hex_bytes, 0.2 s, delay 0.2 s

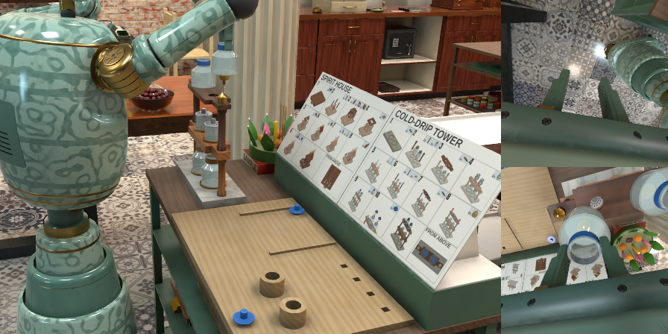R -65 287 1661, 0 100 0, -34 0 94, 42. L -546 435 1993, 0 100 0, 40 0 -92, 41. Base. Camera 1520, 1 37 93, 100 -2 0

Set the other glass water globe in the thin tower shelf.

85186C865800800800AD4800800800800800800A0D800800800
